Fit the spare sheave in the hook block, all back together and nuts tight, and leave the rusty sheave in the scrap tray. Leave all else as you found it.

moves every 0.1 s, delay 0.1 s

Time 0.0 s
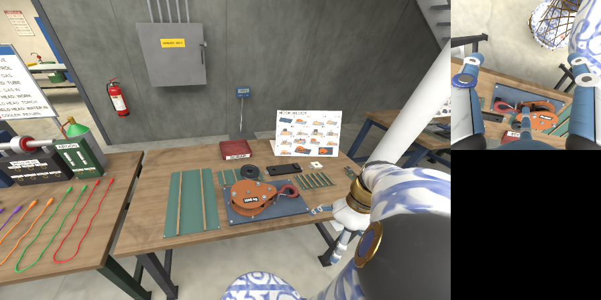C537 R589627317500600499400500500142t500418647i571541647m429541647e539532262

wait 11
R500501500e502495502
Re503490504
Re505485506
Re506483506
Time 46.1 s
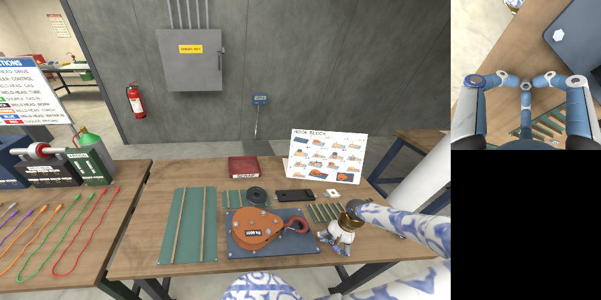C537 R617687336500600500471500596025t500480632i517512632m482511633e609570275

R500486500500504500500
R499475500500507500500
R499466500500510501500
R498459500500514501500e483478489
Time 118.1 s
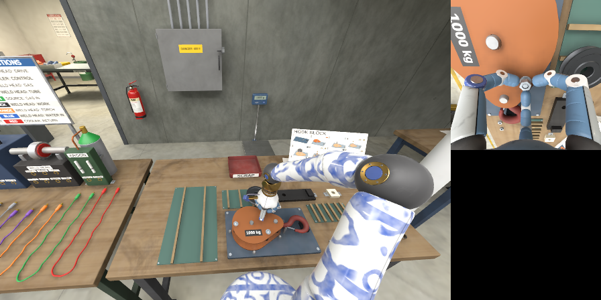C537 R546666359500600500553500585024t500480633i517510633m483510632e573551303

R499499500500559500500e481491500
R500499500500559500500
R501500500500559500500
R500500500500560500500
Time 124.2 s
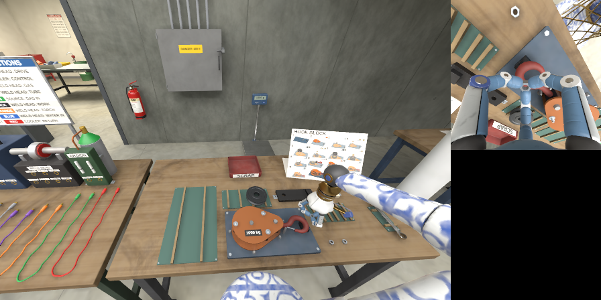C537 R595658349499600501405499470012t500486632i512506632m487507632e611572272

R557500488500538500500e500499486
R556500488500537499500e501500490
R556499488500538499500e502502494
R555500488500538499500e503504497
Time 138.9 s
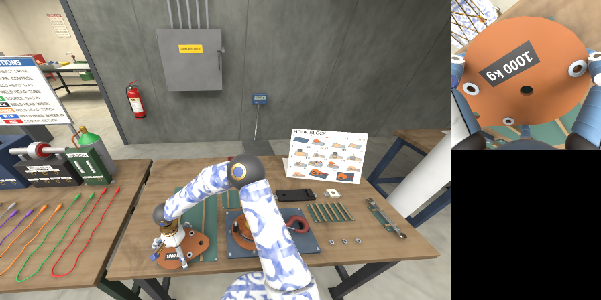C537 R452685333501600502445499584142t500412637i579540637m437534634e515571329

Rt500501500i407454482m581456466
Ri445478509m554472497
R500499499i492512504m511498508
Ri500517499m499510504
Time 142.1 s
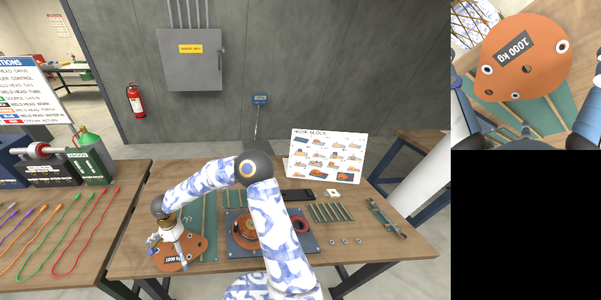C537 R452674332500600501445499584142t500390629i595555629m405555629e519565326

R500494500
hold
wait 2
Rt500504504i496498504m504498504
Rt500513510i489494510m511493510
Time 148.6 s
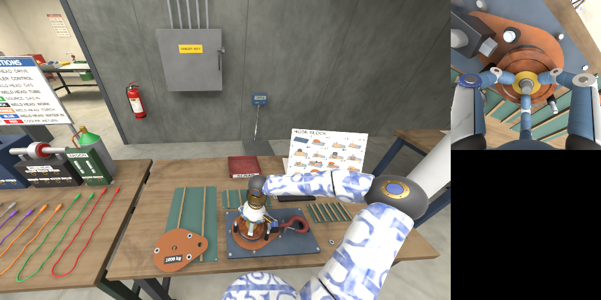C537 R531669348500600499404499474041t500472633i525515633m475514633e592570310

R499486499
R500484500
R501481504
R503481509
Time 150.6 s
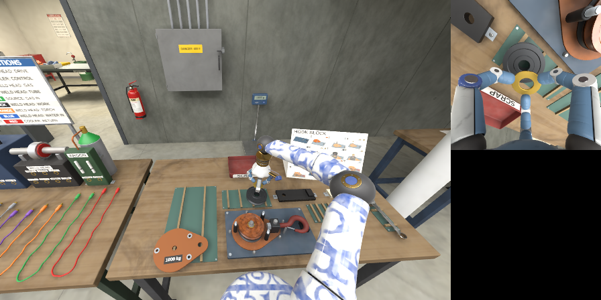C537 R544659394500600499404500474041t500472633i525515633m475514633e585582325

R500501500
R500506501
R500511501
R501519502e503511503
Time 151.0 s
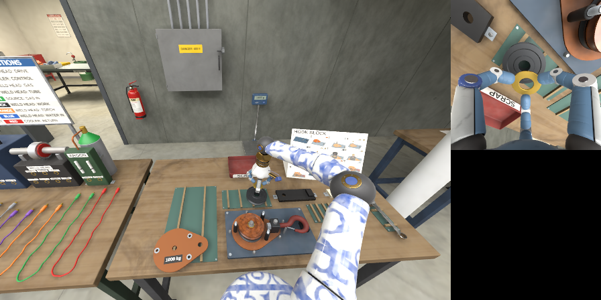C537 R544660394500600499404500474041t500472633i525515633m475514633e585583325

R501525502e503515505
R501526502
R501523501
R501519501
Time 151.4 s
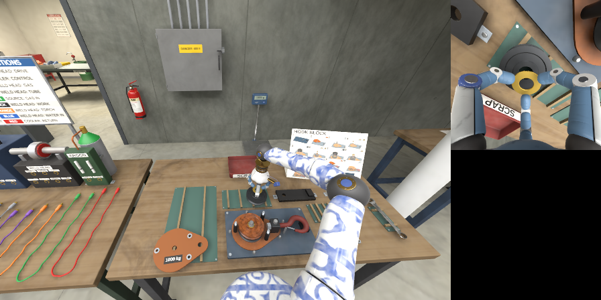C537 R545671395500600499404500474041t500472633i525515633m475514633e585588327

R500515501m509497496
R499512500
R500509499
R500505500
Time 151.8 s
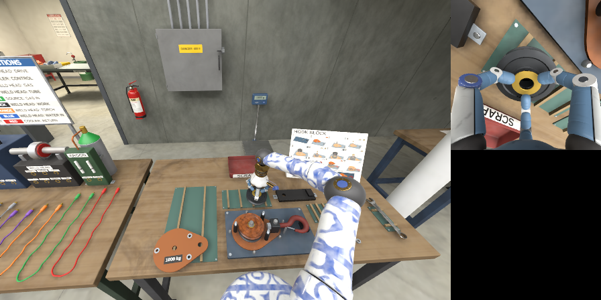C537 R545677395500600499404500473041t500472633i525515633m475514633e585591328

hold
R500500500
hold
Rt500505497i495495497m507498497
Rt500502499i498498499m502499499
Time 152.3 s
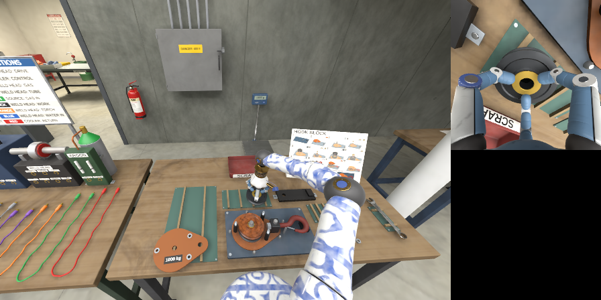C537 R545678395500600499404500473041t500472633i525515633m475515633e585592329

R500499500t500499500i501500500m499500500
R500498500t500498500i501501500m498500500
R500497500t500497500i502501500m498501500
Rt500495501i504503502m496503502
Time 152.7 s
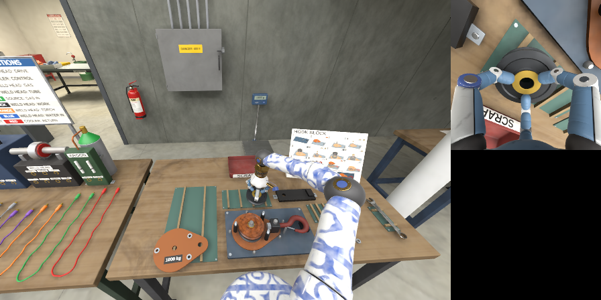C537 R545677395500600499404500473043t500471633i526515633m474515633e585591329

Rt500496502i503502502
hold
hold
R500493500t500499502i502501503m498501503
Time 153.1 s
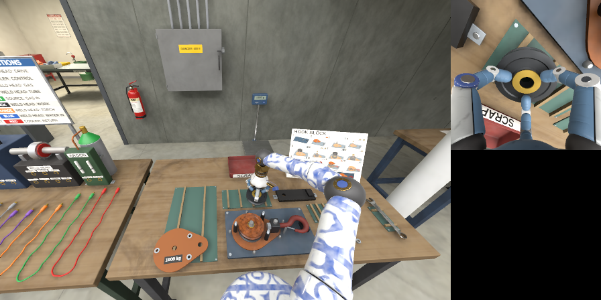C537 R545677395500600499404500473051t500466635i529517635m471517635e585591328

R500486500t500495507i507503509m493503509
R500476499t500489511i511506511m489506511e501490495
R499468498t500485509i514508508m486508508e501488494
R498464492500499500500t500483505i514508504m486508504
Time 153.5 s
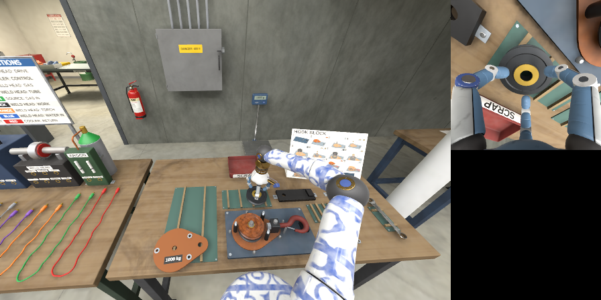C537 R545670395500600500404500474071t500458644i539522645m462522645e585589327

R495466483t500482501i515509501m485509501
R491475470t500484500i512507500m488507500
R488484460500499500500e510479478
R486493453e511481477
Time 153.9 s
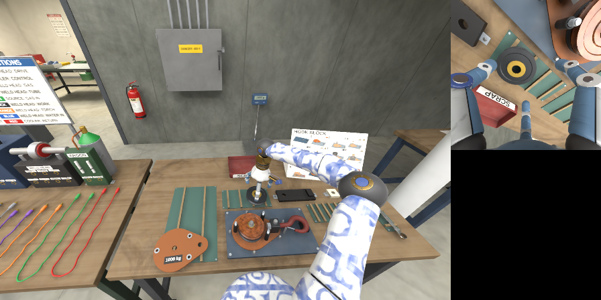C537 R542657386500600501404500473111t500437647i555532647m445532647e587579321

R485499450499499500500e510482477
R485501449e507483478
R485501450498499500500e505485480
R486501454e504487482
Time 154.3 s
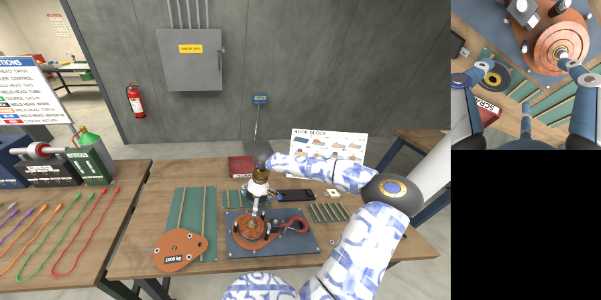C537 R536656365500600501404501471115t500434647i557533647m444533647e591571311

R488501460499499500500e503489485
R491500471
R495500481
R497501492
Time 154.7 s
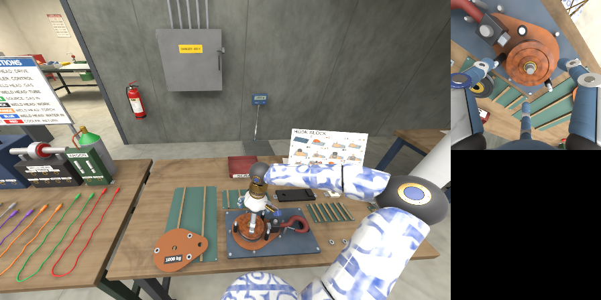C537 R531656350501600501405501470115t500434647i557533647m443533647e592565304

hold
R500500500
hold
R500500499
R500505500
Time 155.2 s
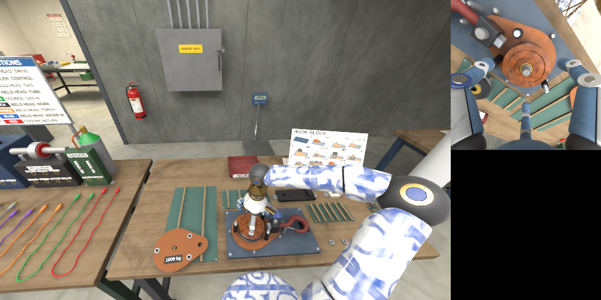C537 R531656348500600500405500470115t500434647i557533647m443533647e592565303

R500511500
R500517500
R500521500
R500521500
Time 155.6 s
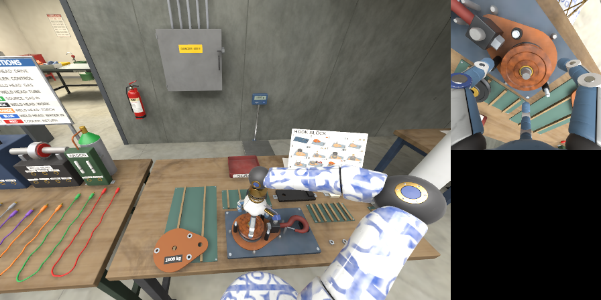C537 R531660348500600500405500470115t500434647i557533647m443533647e592566305

R500519500
R500515500
R500511500e502507505
R500506500
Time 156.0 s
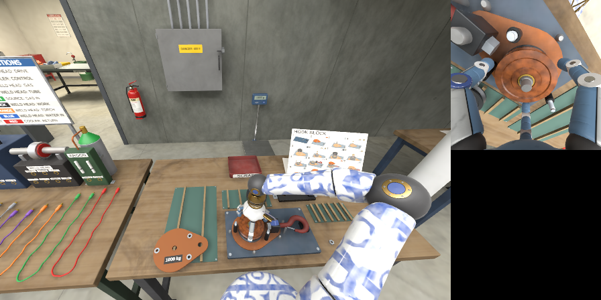C537 R531669348500600500405500470115t500434647i557533647m443533647e591569309

hold
R500500500
hold
Rt500504500i498499500m502499500
Rt500506500i496498500m504498500
hold
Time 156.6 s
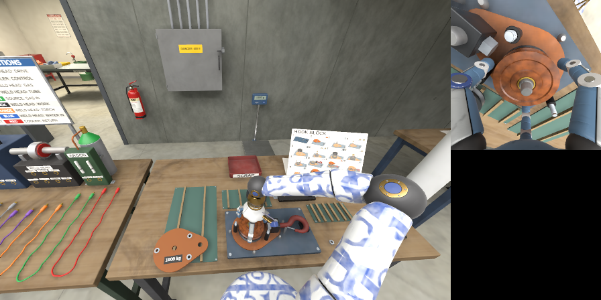C537 R531670348500600500405500470114t500435647i556533647m444533647e592570310

Ri496498500m504497500
Ri496498500m500499500
Rt500499500i501500500
Rt500511500i483490500m518490500
Rt500526498i465479494m537479494
Rt500537494i452472486m549472486
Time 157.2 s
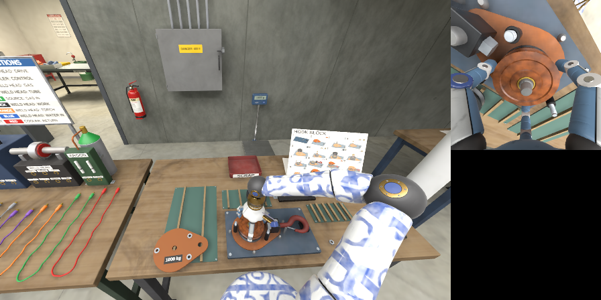C537 R530670348500600500405500470105t500440647i552530647m447530647e592570310

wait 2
Ri452474486
hold
R500499500
R500495500
R500489500
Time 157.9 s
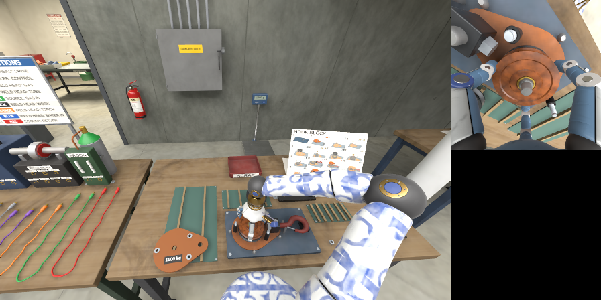C537 R530670348500600500405500470101t500442647i551529647m448529647e592570310

R500482500
R500477499
R500472500
R500473501
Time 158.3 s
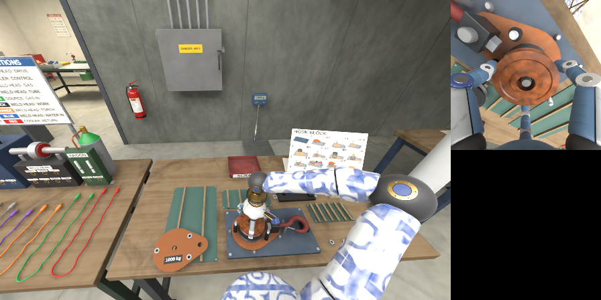C537 R531664348500600500405500470101t500442647i551529647m448529647e592567307

R499478509500502501500
R500483521500506501500e497503507
R500489536500510500500
R500494546500513500500
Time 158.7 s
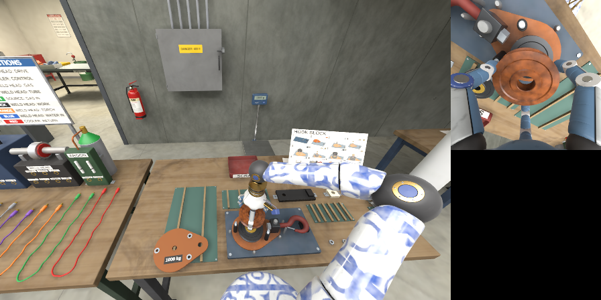C537 R531656354500600500403500476101t500442647i551529647m448529647e591566306

R500496552500514500500
R500496556501515500500e483517530
R500497556501516500500
R500497556501516500500
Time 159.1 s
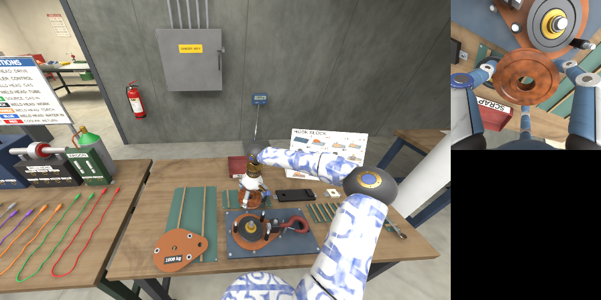C537 R531656377500600499400500497101t500442647i551529647m448528647e585571317

R501496555502515500500
R500496554504514500500
R501497553506514500500t500536494i452475486m548475486e477520523
R500499551507512501500e478521521
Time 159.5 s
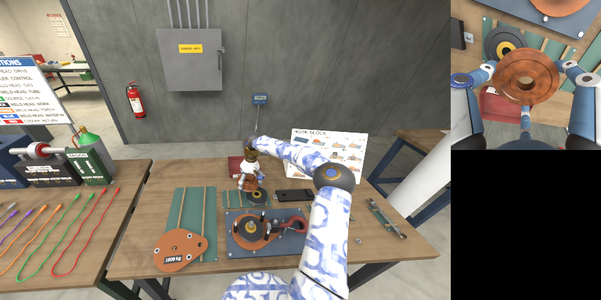C537 R531656401500600501402500519101t500442647i551529647m448528647e574579330

R501500548509511501500
R500500547512510501500
R500501545513508501500
R501502544514507501500
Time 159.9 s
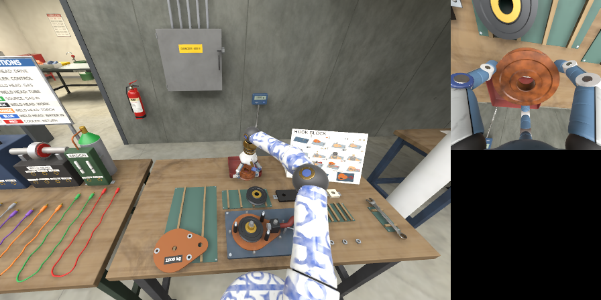C537 R531658422499599513406495534101t500442647i551529647m448529647e564588338

R501502543515506502500
R501501542515506502500
R501501538514506502500
R500500531512505502500
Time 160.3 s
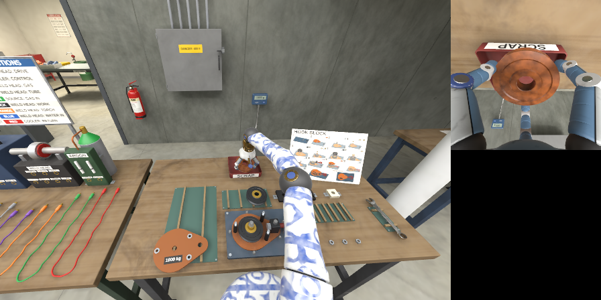C537 R532661440498595531410485540101t500442647i551529647m449529647e557595342

R501498521509503501500
R500496514506502501500
hold
R500495502
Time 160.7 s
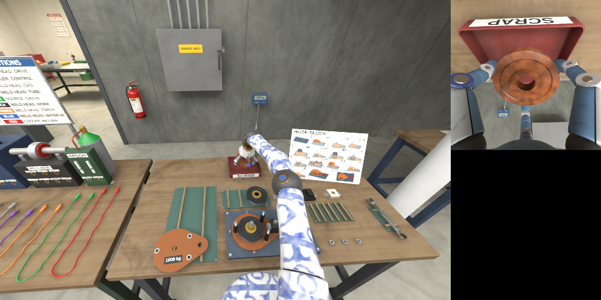C537 R532662449498591540412479542101t500442647i551528647m449529647e552600344

hold
hold
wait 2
R500495498
hold
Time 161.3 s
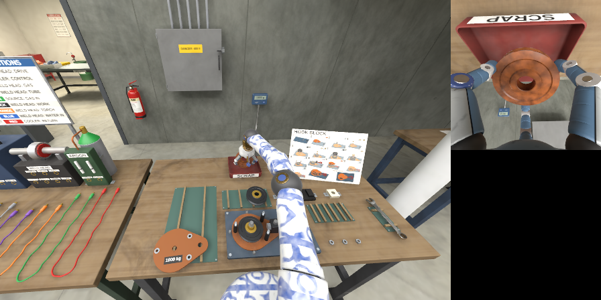C537 R532662449498591541412479542101t500442647i552528647m449529647e552601344

R500495499
hold
hold
Ri451477486
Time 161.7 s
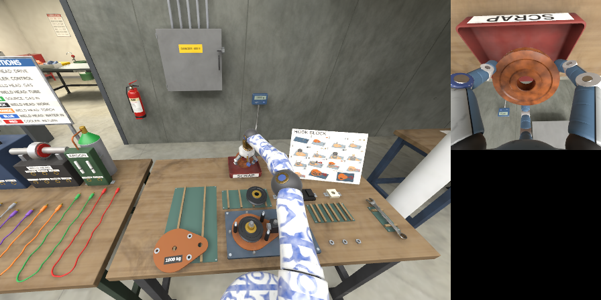C537 R532662449498591541412479542101t500442647i552528647m449529647e551600344

R501499498
R502505499e503506502
R503511499
R504516499500500499500
R504514499
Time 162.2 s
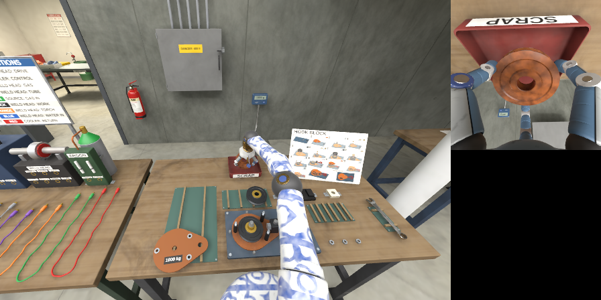C537 R532665449498591541412479542101t500442647i551529647m449529647e553603344

R502512499500500500500
R501509499
R500508499
R500507499
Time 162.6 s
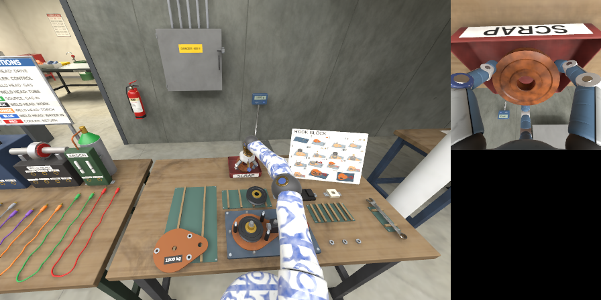C537 R533672449499591541412480542101t500442647i551529647m449529647e553606345

R500506499
R500503499
R500499499
hold
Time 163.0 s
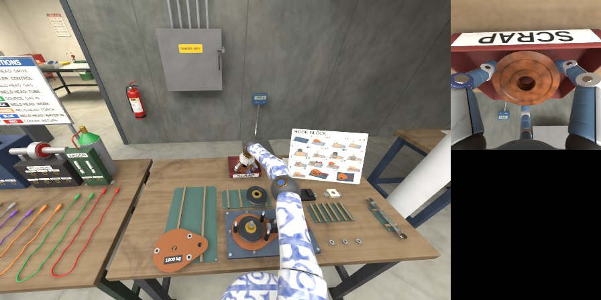C537 R533676449499591541412480542101t500442647i551529647m449529647e552608345

R500498499
hold
R500500500t500519499i474487497m526487497
Rt500499500i500500501m501500500
R500499500i501500500m499500500
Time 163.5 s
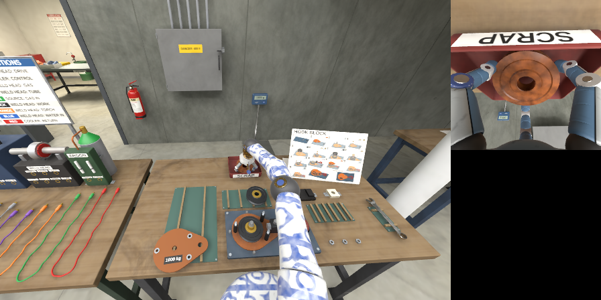C537 R533676450499592540412480542102t500442647i551529647m448529647e552609345

Rt500499500i501501500m499500500
Rt500499500i501501500m498501500
Rt500497500i502501500m497502500
Rt500491500i507504500m493505500
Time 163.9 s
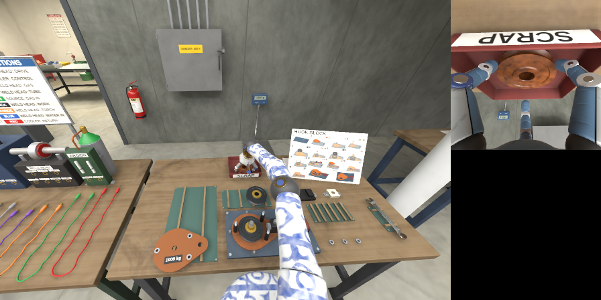C537 R533676450499591541412480542105t500440647i554530647m447529647e552608345

Rt500491500i507505500
Rt500494500i504503500
hold
hold
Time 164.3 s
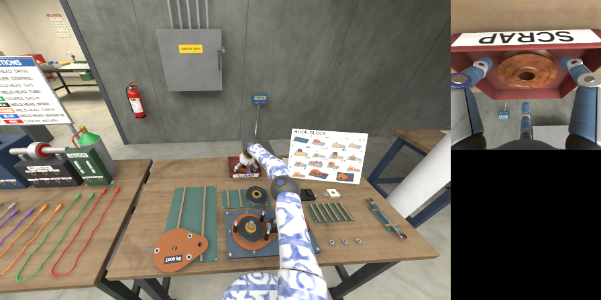C537 R534676450499591541412480542122t500431647i560535647m441534647e552608345

hold
R500500500
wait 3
R500492498499500500500
R500483496
